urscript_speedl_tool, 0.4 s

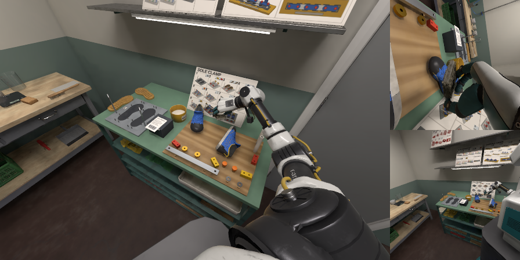R 144 522 645, -12 84 53, -99 -9 -8, 34, tips 17 21 124, 25 80 126, 6 59 121, -10 43 56, -22 42 51. Base. Head -30 45. Camera 670, 0 71 70, 100 0 0

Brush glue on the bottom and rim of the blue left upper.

speedl(in_tool([0.009, 0.089, 0.020, 0.14, 0.31, 1.37]), a=5)
rq_move(204)
set_thumb([0.000, 0.000, 0.000])
set_index([0.000, 0.000, 0.000])
set_middle([0.000, 0.000, 0.000])
set_ring([0.000, 0.000, 0.000])
set_little([0.000, 0.000, 0.000])
set_base([0.000, 0.000, 0.000])
set_head([0.00, 0.00])
